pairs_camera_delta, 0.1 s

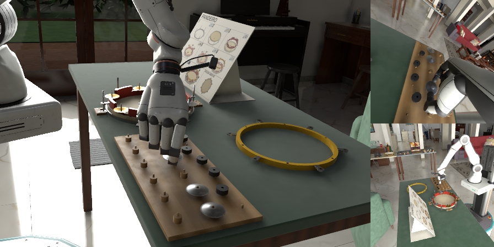R -30 81 864, -6 92 38, 3 39 -92, 20, tips 24 38 154, 24 96 156, 9 62 94, -14 59 85, -31 58 76. Base. Camera 426, 6 -92 -38

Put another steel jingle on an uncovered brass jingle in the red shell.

position x=+0 y=-22 z=-7 rotation rx=+0.0 ry=+0.1 rz=+0.0 grip=-3 thumb thumb_x=+0 thumb_y=+1 thumb_z=-1 index index_x=+0 index_y=-2 index_z=+0 middle middle_x=+0 middle_y=+0 middle_z=+0 ring ring_x=+0 ring_y=+0 ring_z=+0 little little_x=+1 little_y=-1 little_z=+0 | base forward=+0 left=+0 turn_left=+0.0
